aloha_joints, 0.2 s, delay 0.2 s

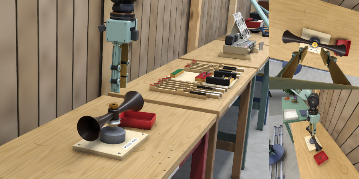R joints 27 40 83 0 57 147, 808 -392 1104, 1 0 -100, 10 -100 0, 64. Torso joints 156. Camera 145 1085 1514, 36 -90 -26, -92 -39 5
[0.468, 0.691, 1.448, 0.006, 0.997, 2.572, 0.37, 0.156]

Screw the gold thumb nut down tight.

[0.475, 0.658, 1.447, 0.005, 1.039, 2.566, 0.45, 0.156]
